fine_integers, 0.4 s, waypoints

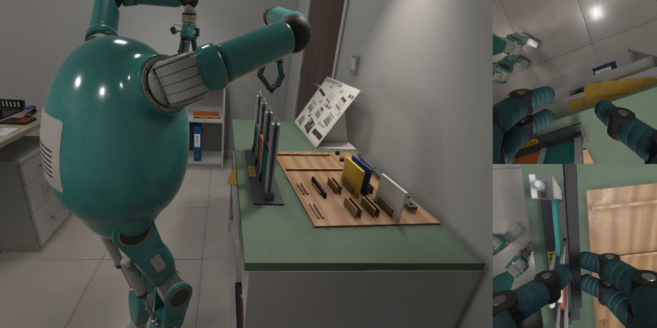R 518 -69 307, 5 -3 -100, 78 -63 5, 2, tips 0 -9 144, 12 10 146, -12 10 147. L 379 268 359, 0 1 -100, 89 45 0, 35, tips 0 27 145, 12 -26 147, -12 -26 147. Base. Camera -353 -835 482, 65 65 -40, 72 -69 6
51787,-6855,30696,27949,13377,457,208,0,-938,14432,1151,988,14624,-1151,973,14653,37908,26789,35879,-16389,-26726,-130,3532,0,2654,14533,1152,-2591,14716,-1152,-2586,14678,0,0,0

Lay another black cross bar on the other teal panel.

52131,-3729,30365,27939,13251,597,0,0,1912,12608,1152,-1488,13335,-1151,-1591,13282,37887,26790,35878,-16389,-26729,-115,3567,0,2662,14530,1152,-2685,14709,-1151,-2597,14672,8,7,-1
